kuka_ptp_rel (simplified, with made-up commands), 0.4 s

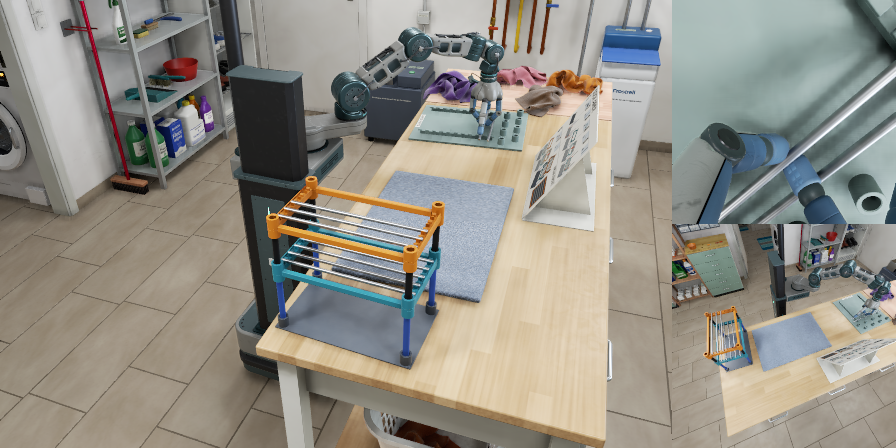R joints 49 1 52 57 0 71 33, 492 -523 909, 0 0 -100, 10 -99 0, 2, tips 0 -8 156, 118 0 143, 0 13 156, -118 0 143. Torso joints 581. Base. Camera -1587 -904 1812, 75 37 -55, 41 -91 -4

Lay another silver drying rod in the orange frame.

PTP_REL {A1 -0.08, A2 0.43, A3 -2.68, A4 0.02, A5 -0.01, A6 2.65, A7 0.65}
GRIP(0.0)
SET_index({index_x -1.1, index_y 0.0, index_z 0.6})
SET_ring({ring_x 0.9, ring_y 0.0, ring_z 0.7})
